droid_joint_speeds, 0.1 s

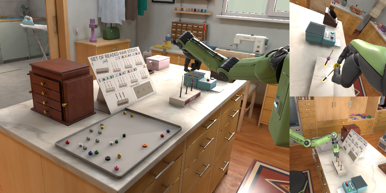R joints 46 58 55 -105 89, 407 -728 172, 13 -11 -99, -65 -76 0, 5, tips 18 32 107, 18 60 108, 7 44 67, -10 42 60. Torso joints 710. Base. Camera 320 679 551, 22 -91 -36, -97 -25 4

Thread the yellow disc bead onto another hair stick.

[-0.04, -0.02, -0.04, 0.06, 0.03, 0.98, 0.000, 0.000, 0.000, 0.000, 0.000, 0.000, 0.000, 0.000, 0.000, 0.000, 0.000, 0.000, 0.000, 0.000, 0.000, 0.00]
